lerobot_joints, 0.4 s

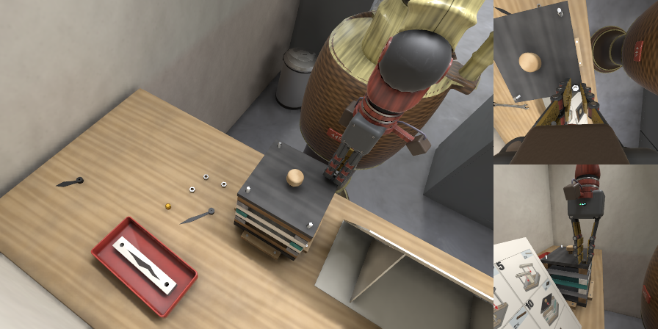R joints -9 -4 40 116 0 28 102, 409 61 194, 0 -1 -100, -100 5 0, 19. Torso joints 358. Base. Camera 813 66 695, -48 -27 -83, -60 80 8
{"j1.pos": -9.2, "j2.pos": -3.8, "j3.pos": 39.8, "j4.pos": 116.1, "j5.pos": -0.5, "j6.pos": 27.9, "j7.pos": 102.3, "grip.pos": 15, "t1.pos": 358.1, "forward.pos": 0.0, "left.pos": 0.0, "turn_left.pos": 0.0}

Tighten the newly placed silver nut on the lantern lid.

{"j1.pos": -9.2, "j2.pos": -3.7, "j3.pos": 39.7, "j4.pos": 116.1, "j5.pos": -0.3, "j6.pos": 28.0, "j7.pos": 45.3, "grip.pos": 15, "t1.pos": 358.1, "forward.pos": 0.0, "left.pos": 0.0, "turn_left.pos": 0.0}
